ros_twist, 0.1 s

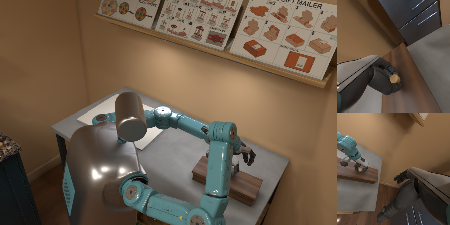R 436 -363 389, 0 0 -100, 100 0 0, 96, tips 15 -12 123, 21 106 124, 4 106 125. L 613 -166 86, -2 0 -100, -75 67 1, 18, tips 15 -30 124, 24 -64 125, 6 -63 125. Base. Camera -149 -897 1110, 40 72 -56, 89 -45 6

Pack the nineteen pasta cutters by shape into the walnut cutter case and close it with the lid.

right_twist: {linear: {x: 0.000, y: 0.000, z: 0.000}, angular: {x: 0.00, y: 0.00, z: 0.00}}
right_gripper: {position: 0.096}
right_thumb: {thumb_x: 0.000, thumb_y: 0.000, thumb_z: 0.000}
right_index: {index_x: 0.000, index_y: 0.000, index_z: 0.000}
right_middle: {middle_x: 0.000, middle_y: 0.000, middle_z: 0.000}
left_twist: {linear: {x: -0.001, y: 0.000, z: -0.014}, angular: {x: 0.04, y: 0.01, z: -0.04}}
left_gripper: {position: 0.003}
left_thumb: {thumb_x: 0.000, thumb_y: 0.000, thumb_z: 0.000}
left_index: {index_x: 0.000, index_y: 0.000, index_z: 0.000}
left_middle: {middle_x: 0.000, middle_y: 0.000, middle_z: 0.000}
cmd_vel: {linear: {x: 0.000, y: 0.000}, angular: {z: 0.00}}
